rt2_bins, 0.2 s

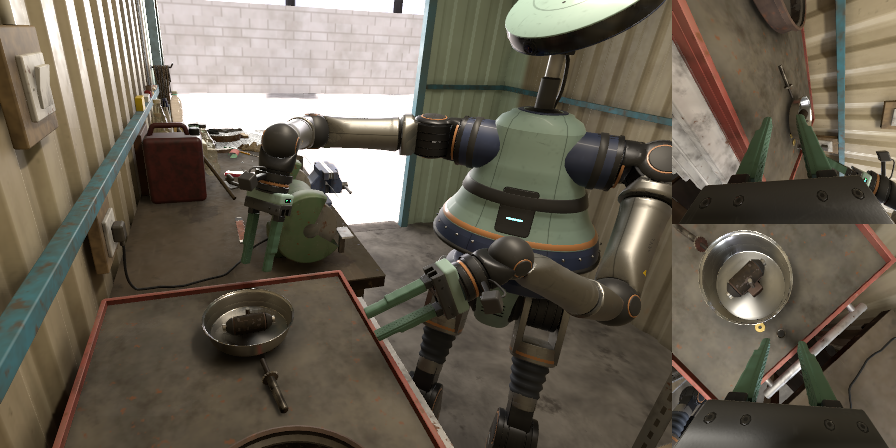R 525 -410 71, 33 -2 -94, -4 -100 1, 40. L 573 -142 72, 59 -69 -42, 20 -38 90, 35. Camera 1062 22 473, -81 -40 -42, -47 88 5

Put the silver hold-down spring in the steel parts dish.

0 131 129 121 128 128 128 127 128 128 128 128 128 128 143
